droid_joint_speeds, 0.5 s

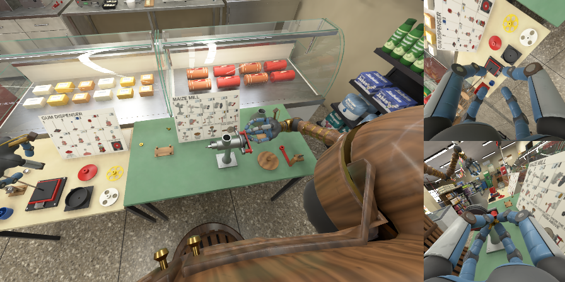R joints 84 64 -117 70 164 -83 34, 550 -400 190, 17 99 -2, 39 -9 -92, 9, tips 0 -15 178, 21 0 177, -1 14 178, -23 -1 178. L joints 89 70 -79 131 -122 100 -83, 564 517 385, 37 21 -91, -35 -87 -34, 56, tips 0 38 179, 37 0 179, 0 -38 179, -37 0 179. Torso joints 467. Base. Camera 102 -25 900, 53 -19 -82, -34 -94 0

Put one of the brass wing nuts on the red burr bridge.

[-0.03, -0.02, 0.02, -0.05, 0.00, -0.07, 1.78, 1.00, 0.000, 0.000, 0.000, 0.001, -0.002, 0.001, 0.002, 0.003, 0.001, 0.000, 0.000, 0.000, 0.00, 0.00, 0.00, 0.00, 0.00, 0.00, 0.00, 0.71, 0.000, 0.000, 0.000, 0.000, 0.000, 0.000, 0.000, 0.000, 0.000, 0.000, 0.000, 0.000, 0.000, 0.000, 0.000, 0.000]
